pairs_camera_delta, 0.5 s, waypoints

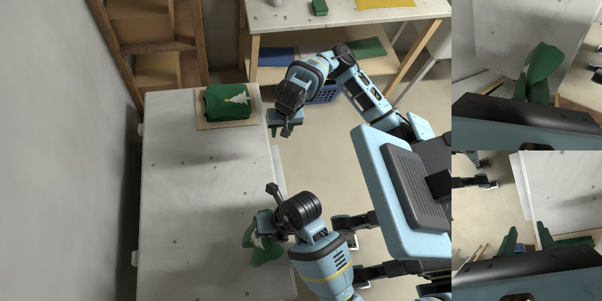R 191 -60 1062, 4 48 88, -99 11 -1, 41. L 99 232 861, -33 47 82, 94 8 33, 7. Base. Camera 1940, -3 -48 -88

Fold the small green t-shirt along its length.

R: position x=+0 y=+0 z=+0 | L: position x=-7 y=+7 z=-1 rotation rx=+1.8 ry=+18.0 rz=-9.8 grip=+1 | base forward=+0 left=+0 turn_left=+0.0
